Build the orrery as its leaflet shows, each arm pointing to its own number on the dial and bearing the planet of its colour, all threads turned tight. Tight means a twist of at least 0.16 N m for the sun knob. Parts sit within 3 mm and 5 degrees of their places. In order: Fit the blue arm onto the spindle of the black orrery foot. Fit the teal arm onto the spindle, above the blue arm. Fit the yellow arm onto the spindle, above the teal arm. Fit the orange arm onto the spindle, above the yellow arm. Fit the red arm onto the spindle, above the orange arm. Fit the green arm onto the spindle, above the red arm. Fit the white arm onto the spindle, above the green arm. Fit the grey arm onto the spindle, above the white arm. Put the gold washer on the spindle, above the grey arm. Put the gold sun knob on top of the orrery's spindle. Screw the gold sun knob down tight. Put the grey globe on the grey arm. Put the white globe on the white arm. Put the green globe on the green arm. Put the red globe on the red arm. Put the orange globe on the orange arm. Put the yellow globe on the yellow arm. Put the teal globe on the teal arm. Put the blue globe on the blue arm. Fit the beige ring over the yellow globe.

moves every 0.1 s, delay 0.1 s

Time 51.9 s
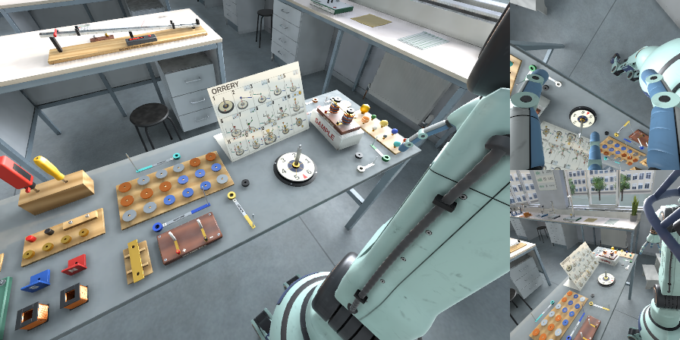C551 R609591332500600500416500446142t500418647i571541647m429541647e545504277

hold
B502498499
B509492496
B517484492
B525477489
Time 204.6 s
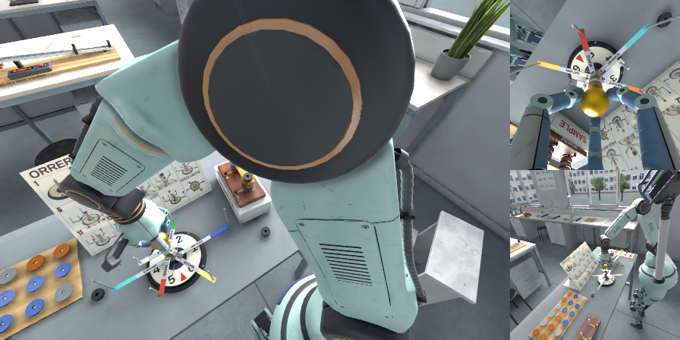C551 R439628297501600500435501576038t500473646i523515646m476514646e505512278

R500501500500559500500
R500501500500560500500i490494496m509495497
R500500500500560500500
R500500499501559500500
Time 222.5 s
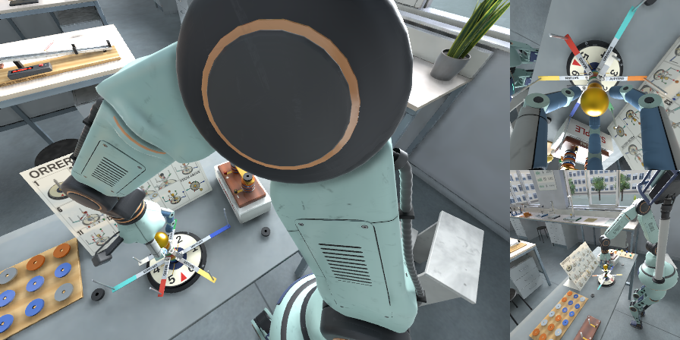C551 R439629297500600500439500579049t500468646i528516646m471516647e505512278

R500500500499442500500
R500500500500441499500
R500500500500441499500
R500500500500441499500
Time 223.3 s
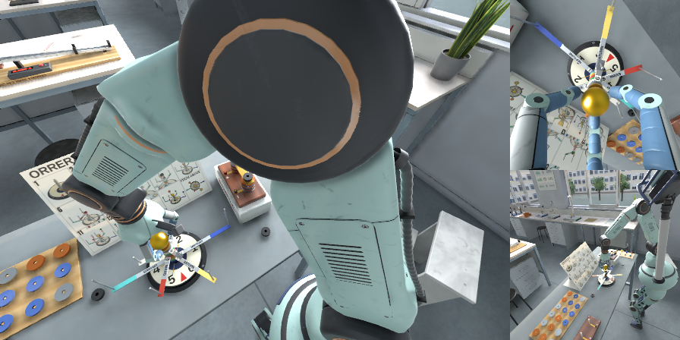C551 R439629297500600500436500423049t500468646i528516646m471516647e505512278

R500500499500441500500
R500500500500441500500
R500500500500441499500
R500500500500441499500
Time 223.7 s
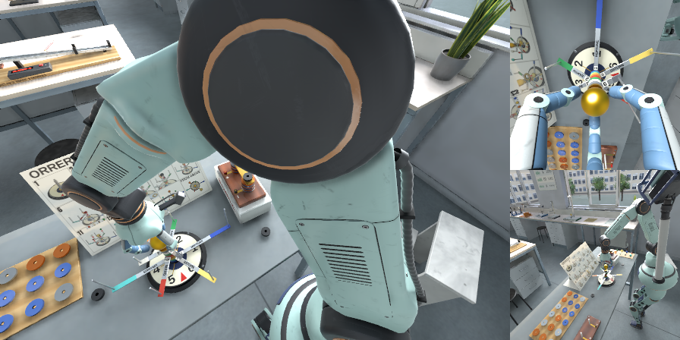C551 R439629297500600500520500402049t500468646i528516646m471516647e505512278

R500500500499441500500
R500500500499446500500t500504500i497498500m504498500
R500500500500466500500
R500500500500488500500t500504500i497498500m504498500
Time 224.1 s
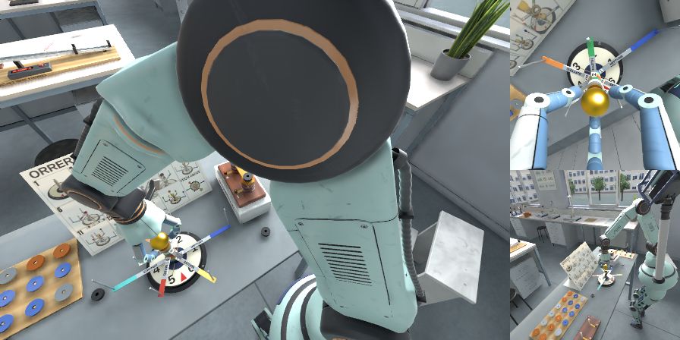C551 R439629297500600499585499448045t500470646i527516646m473515647e505512278

Rt500504500i497498500m504498500
Rt500504500i497498500m504498500
Rt500501500i500499500m501500500
Rt500503498i495497498m506497497
Rt500507497i490494496m511494495
R500500500500504500500t500510496i488493495m513492494
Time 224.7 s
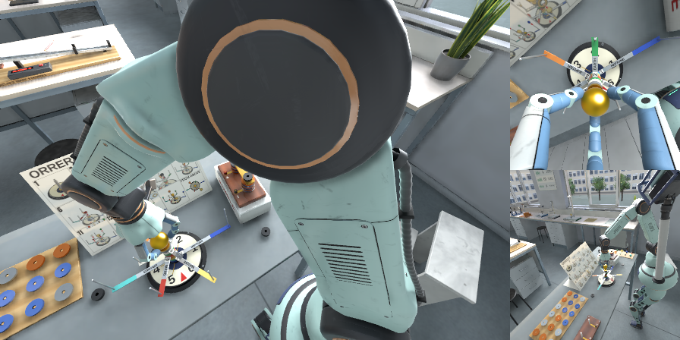C551 R439629297500600499588500452040t500472646i525514646m476514646e505512279

R500500500501525500500m512493495
R500500500501547500500t500509497
R500500500500557501500
R500500500500559501500
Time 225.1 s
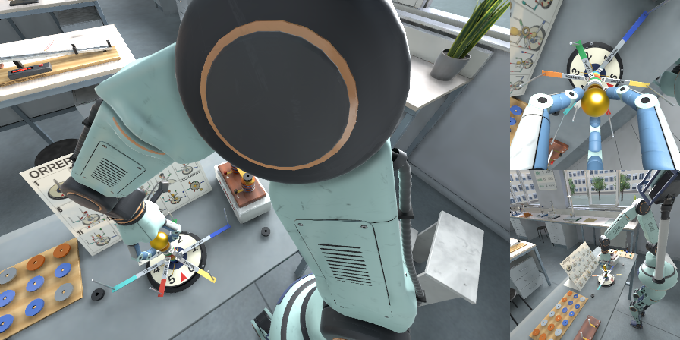C551 R439629297500600500555500417038t500473646i524513646m477514646e505512278

R500499500500558500500i488495496
R500500500500559500500
R500500500500560500500
R500499500500560500500
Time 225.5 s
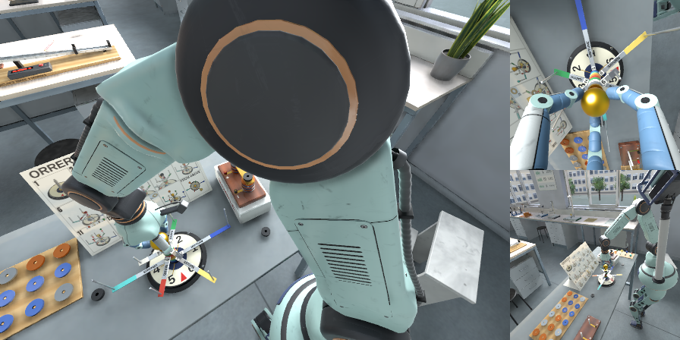C551 R439629297500600500470500405038t500473646i524513646m477514646e505512278

R500500500501559500500
R500500500501559501500
R500500500500558501500
R499500500500559501500m511492496
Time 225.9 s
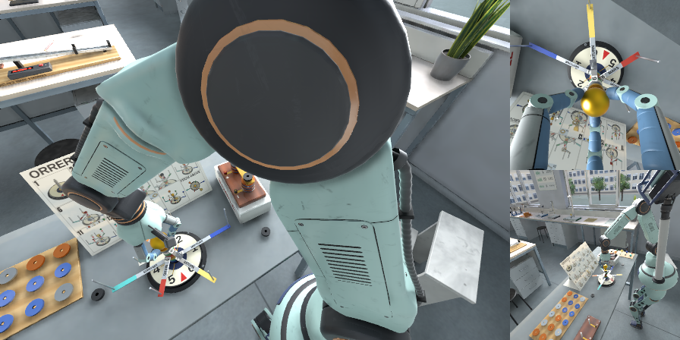C551 R439629297500600500407500464038t500473646i524513646m477514646e505512278

R499500500500560500500
R499500500500559500500
R500500500501558500500
R500500500501558501500
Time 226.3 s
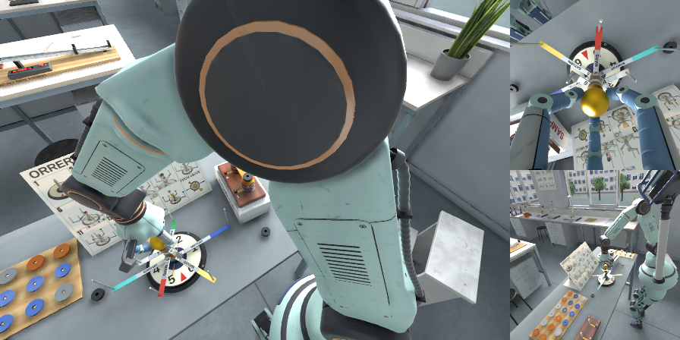C551 R439629297501600500420501559038t500473646i524513646m476513646e505512278

R500500500500559501500
R500500501500559500500
R500500500500560500500
R500500500501560501500
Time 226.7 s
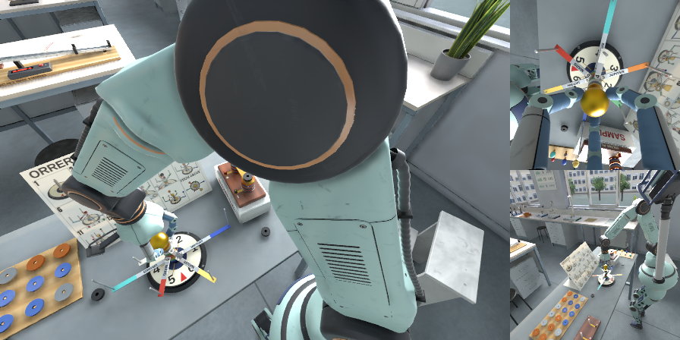C551 R439629297501600500486500599038t500473646i524513646m476513646e505512279

R500500500501558501500
R500500500500558500500
R500500500500558500500
R500500500500560500500
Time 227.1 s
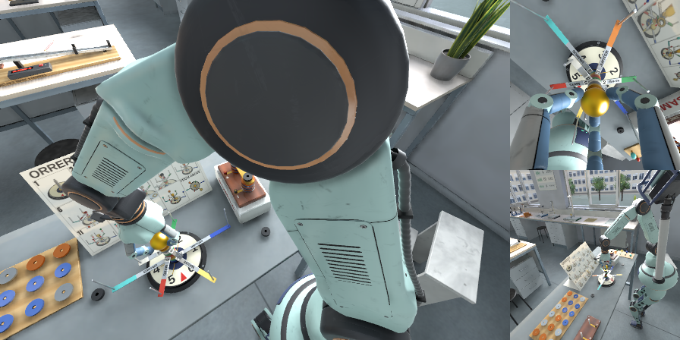C551 R439629297500600500568500573038t500473646i524513646m476513647e505512278

R500500500501559501500
R500500500501556501500
R500500500500534500500
R500500500500512500500
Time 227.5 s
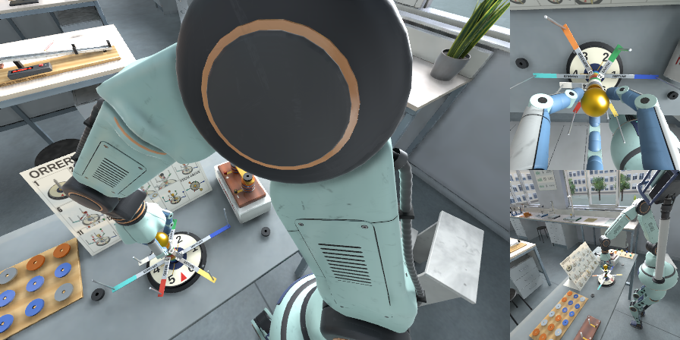C551 R439629297500600500600500500038t500473646i524513646m476513647e505512278

R500500500500502500500
hold
Rt500507498i491497497m509494496
Rt500502499i497499499m503498499
Rt500499500i501500500m499501500
Rt500497500i503501500m497502500
Rt500496500i503502500m497502500
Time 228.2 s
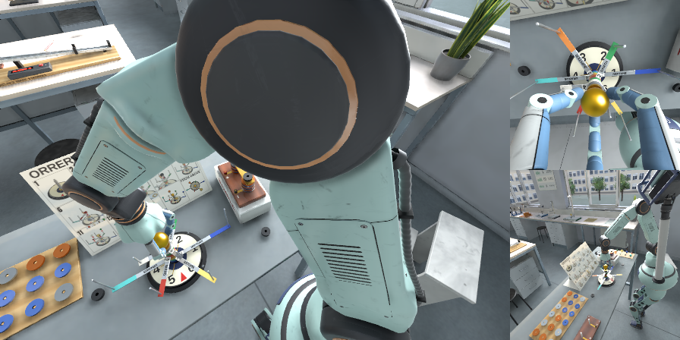C551 R439629297500600500600500495040t500472646i524514646m475513647e505512278

Rt500497500
Rm498501500
Ri501501500m499501500
R500500500500496500500t500499500m499501500
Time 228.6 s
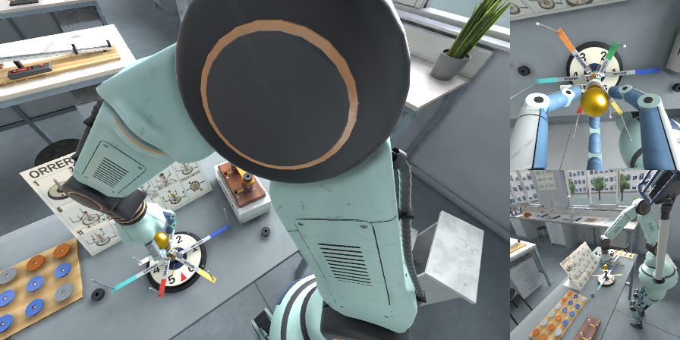C551 R439629297500600500600500495047t500468646i527516646m472515647e505512278

R500500500500475500500
R500500500500453500500
R500500500500443499500
R500500500500441499500
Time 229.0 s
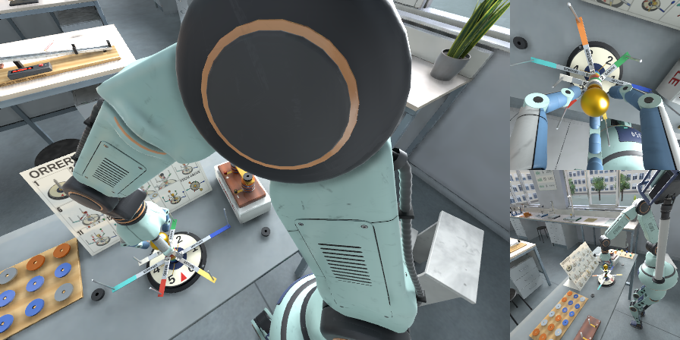C551 R439629297500600500591500542049t500467646i528516646m472516647e505512278

R499500500499442500500
R500500500499442500500
R500500501500440500500
R500500500500440500500
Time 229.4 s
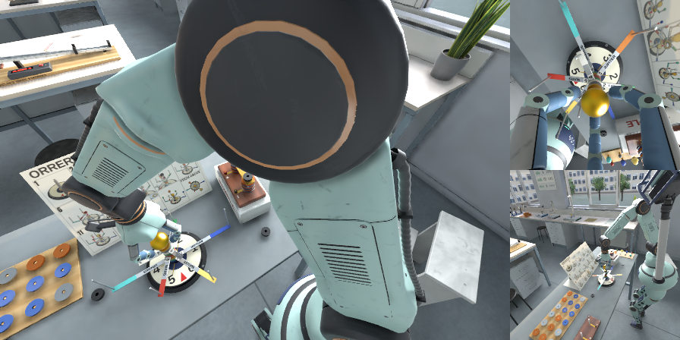C551 R439629297500600500513500599049t500467646i528516646m472516647e505512278

R500500500500441499500
R500500500500442499500
R500500500499441500500
R500500500499440500500
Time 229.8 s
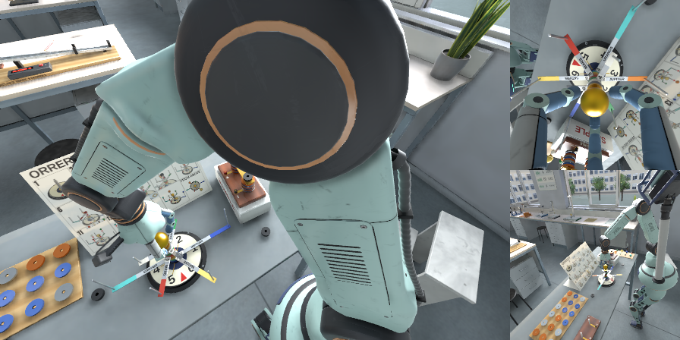C551 R439629297500600500430500572049t500467646i528516646m472516647e505512279

R500500500500442499500
R500500500500441499500
R500500500500441500500
R500500500500441500500
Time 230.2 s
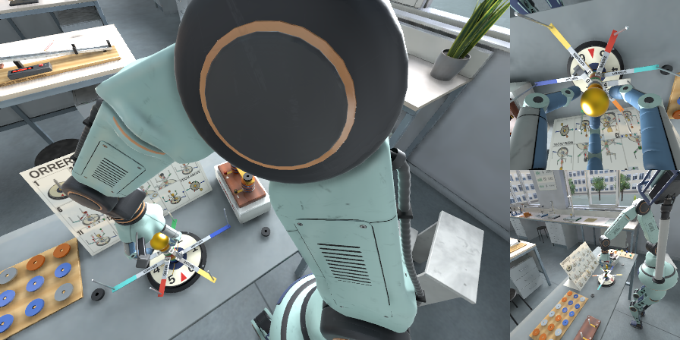C551 R439629297500600500401500490049t500467646i528516646m472516647e505512278

R500500500500442499500
R500500500500441499500
R500500500500440500500
R500500500500440500500
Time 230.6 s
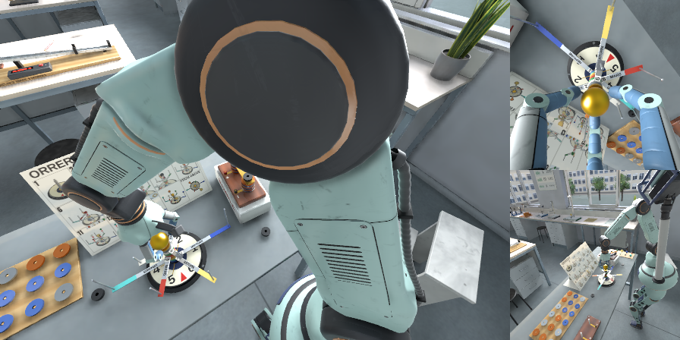C551 R439629297500600500436500423049t500467646i528516646m472516647e505512278

R500500500500442499500
R500500500500441499500
R500500500500440499500
R500500500499441500500
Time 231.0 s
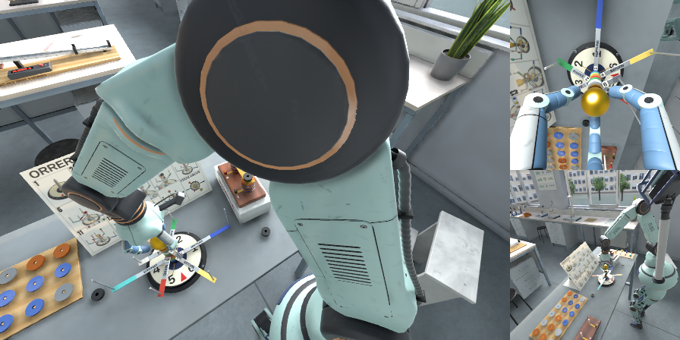C551 R439629297501600500531500405049t500467646i528516646m472516647e505512278

R500500500499441500500
R500500500500446500500t500504500i496498500m505498500
R500500500500466500500
R500500500500488500500t500504500m505497500
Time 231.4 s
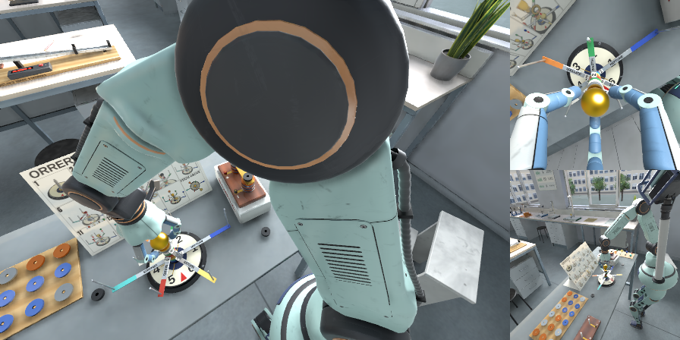C551 R439629297500600500587500450043t500470646i525515646m475515647e505512279

Rt500504500i496498500m505497500
Rt500504500i501500500m500500499
Rt500501500i499499500m503498499
Rt500504499i494496498m508495497
Rt500507497i488493495m513492495
R500500500500504500500t500509496i487492494m514492494
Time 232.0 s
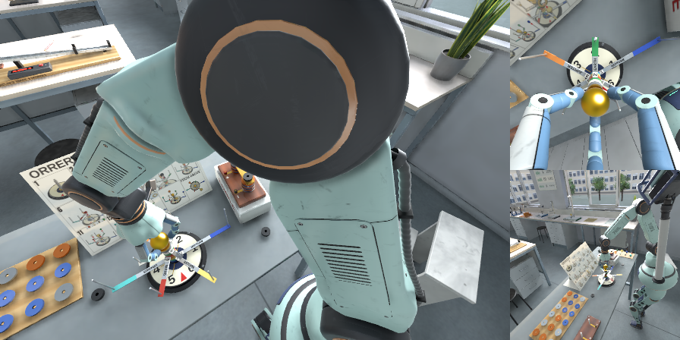C551 R439629297500600500588500452039t500472647i524514647m476514647e505512279

R500500500500525500500i488493495
R500499500500547500500t500507498i490495497m511494496
R500499501501558500500t500508497i489495496m512493495
R500499501501559500500i488494495m512492495
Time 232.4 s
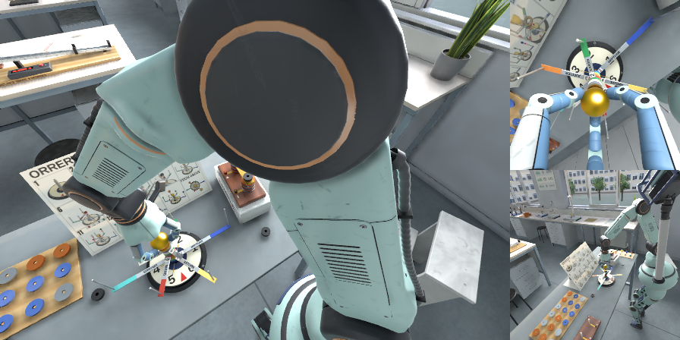C551 R439629297500600500556499417038t500473646i524513646m477514646e505512278

R500500500500559501500
R500500500500558501500
R500499500500559500500
R500499500500559500500
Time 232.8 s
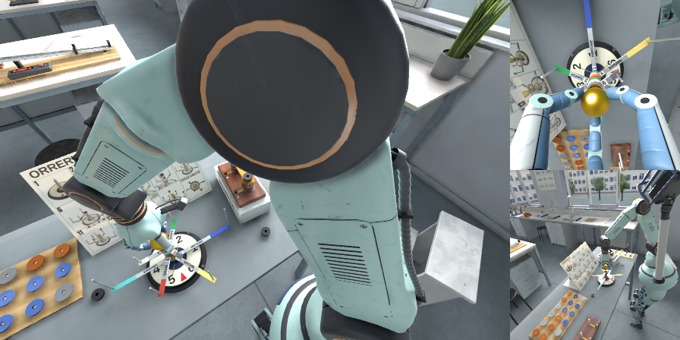C551 R439629297500600500470500405038t500473646i524513646m477514646e505512279

R500500500500558500500
R500500500501559500500
R500499500501559500500
R500499500500558501500
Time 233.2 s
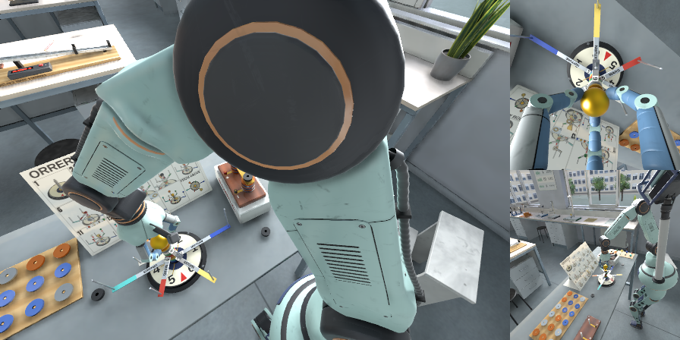C551 R439629297501600500411500454038t500473646i524513646m477513646e505512278

R500500500500558501500t500509497i488495496
R500499500500559500500
R500499500500559500500
R500500500501559501500
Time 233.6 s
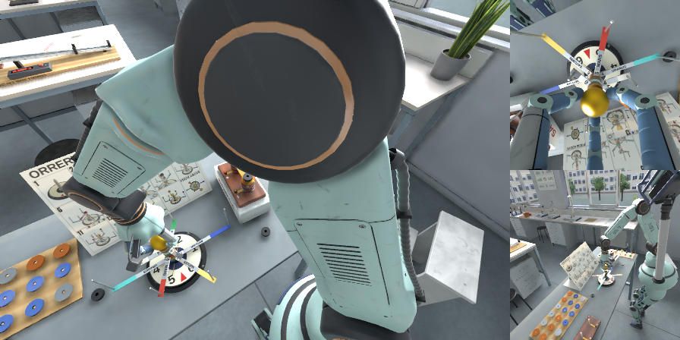C551 R439629297501600500414501551038t500472646i523513646m477513646e505512279

R500499500501558501500
R500499500500559500500
R500500500500558500500
R500500500500559501500
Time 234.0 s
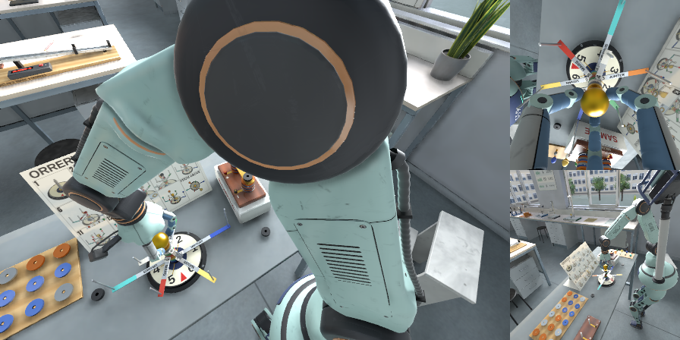C551 R439629297501600500486500599038t500473646i523513646m476513647e505512279

R500499500501559501500
R499499500501560500500
R499500500500559500500
R500500500500559501500
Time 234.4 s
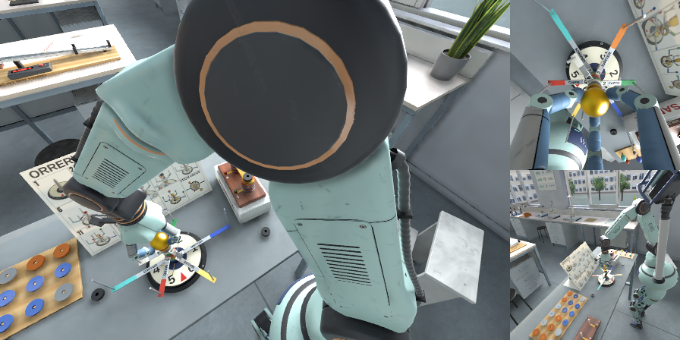C551 R439629297500600500560500580038t500473646i523514646m476513647e505512279

R500500500500559501500
R499500500500555500500
R499499500500535500500
R500499500501512500500
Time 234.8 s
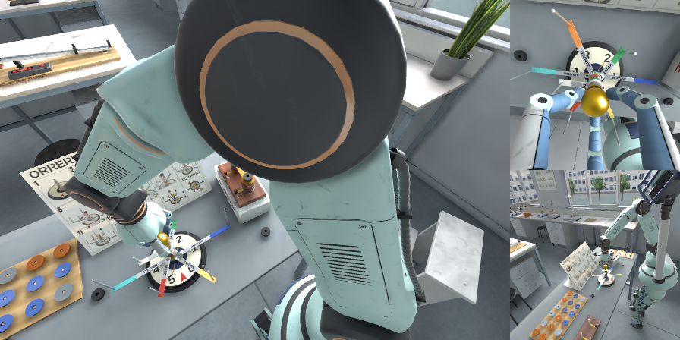C551 R439630297500600499600500500038t500473646i523514646m477514647e505512279

hold
R500500500500500500500
Rt500506498i491496497m509494497
Rt500502499i497499499m503498499
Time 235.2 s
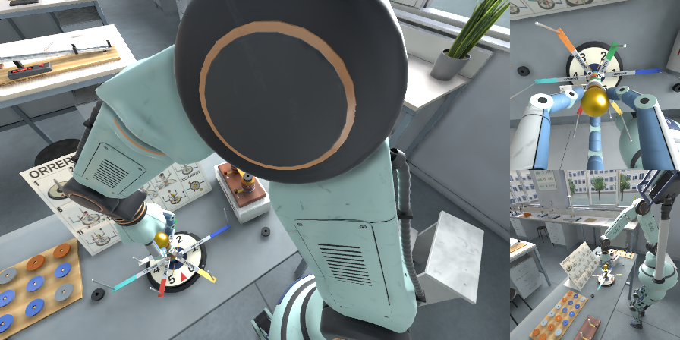C551 R439630297500600500600500495038t500473646i523514646m477514647e505512279

Rt500499500i501501500m499501500
Rt500497500i503502500m497502500
Rt500496500i503502500m497502500
hold
Ri502501500m497501500
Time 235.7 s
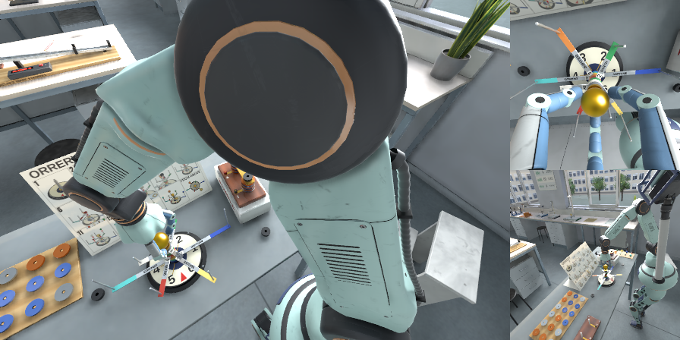C551 R439629297500600500600500495045t500469646i527516646m474516647e505512279

hold
R500500500500496500500
R500500500500477500500
R500500500500456500500t500499501
R500500500500447499500
